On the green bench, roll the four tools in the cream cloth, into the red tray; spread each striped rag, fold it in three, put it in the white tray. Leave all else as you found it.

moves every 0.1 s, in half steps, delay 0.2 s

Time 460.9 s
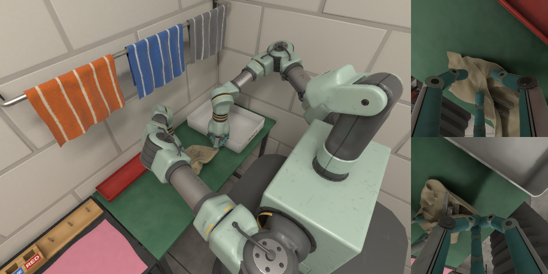C545 R509679412494599492578500438000t500494642i501504639m490498642e570597451 L464692397515594469458534584048t500533647i527484647m473484647e468614349

L502498494
hold
Lt500498500i499501500m501501500
L503498493t500495499i495503499m504502499
L504498491t500497500i498501500m501501500
L507500490t500495499i495503499m505503499
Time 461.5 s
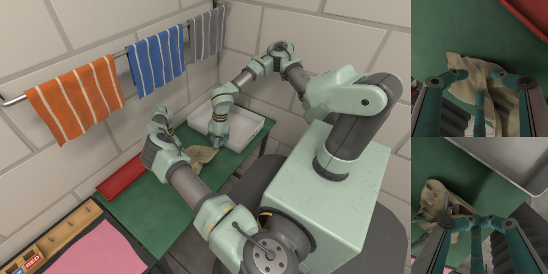C545 R509679412494599492578500438000t500494642i501504639m490498642e570597451 L464693397515594469458534584043t500530647i525486646m474485646e468614349

L507500490t500498500i499500500m501500500
L507502490t500497499i497502499m503501499
L507500490t500492498i491505497m509505497
L507500490t500499500i500500501m500500501
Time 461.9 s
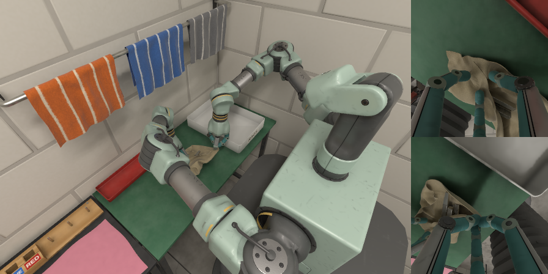C545 R509679412494599492578500438000t500494642i501504639m490498642e570597451 L465693396515594470458534584038t500527646i523487646m477486646e467614348

L507498490t500493498i491505497m508505497
L507498490t500485493i481511490m518511490
L507496490t500476488i471517481m528517482
L507496490t500479489i476514483m524514484
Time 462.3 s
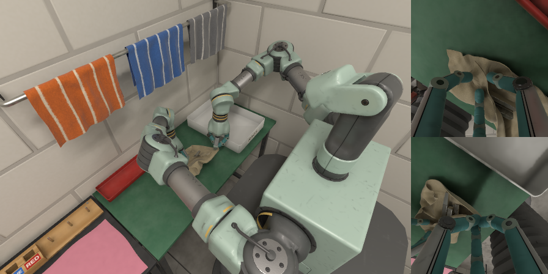C545 R509679412494599492578500438000t500494642i501504639m490498642e570597451 L466693395515594470458534584008t500514642i509495641m490494640e466613347

L507496490t500511506i512493508m488493508
L508498490t500505504i503498504m496498505
L508498492t500497499i495503498m505503499
Lt500504503i507496504m494496504
